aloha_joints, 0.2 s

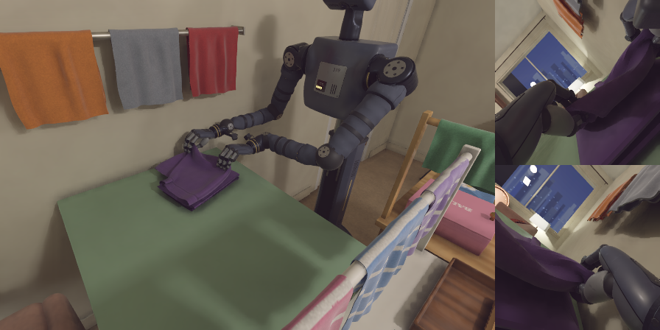R joints -8 25 1 98 42 -8 -20, 571 -330 879, 72 3 -70, 69 9 72, 2, tips 6 44 121, 20 58 125, 3 63 128, -13 53 122, -28 54 109. L joints 40 -4 -93 78 -40 -84 91, 516 -144 877, 69 4 -72, -72 11 -68, 0, tips 25 -45 122, 24 -62 127, 5 -57 124, -12 -53 122, -27 -55 109. Torso joints 754. Base. Camera 975 632 1441, -51 -68 -53, -81 59 3
[0.705, -0.077, -1.625, 1.363, -0.701, -1.467, 1.587, 0.00, 0.025, -0.045, 0.122, 0.024, -0.062, 0.127, 0.005, -0.057, 0.124, -0.012, -0.053, 0.122, -0.027, -0.055, 0.109, -0.131, 0.438, 0.022, 1.714, 0.736, -0.139, -0.347, 0.02, 0.006, 0.044, 0.121, 0.020, 0.058, 0.125, 0.003, 0.063, 0.128, -0.013, 0.053, 0.122, -0.028, 0.054, 0.109, 0.754, 0.000, 0.000, 0.000]

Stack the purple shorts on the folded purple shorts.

[0.654, -0.084, -1.623, 1.349, -0.773, -1.470, 1.593, 0.00, 0.020, -0.072, 0.106, 0.019, -0.036, 0.116, 0.005, -0.051, 0.121, -0.012, -0.054, 0.122, -0.027, -0.055, 0.109, -0.175, 0.474, -0.008, 1.705, 0.764, -0.049, -0.341, 0.00, 0.019, 0.073, 0.106, 0.020, 0.038, 0.117, 0.005, 0.046, 0.120, -0.013, 0.052, 0.121, -0.028, 0.054, 0.109, 0.754, 0.000, 0.000, 0.000]
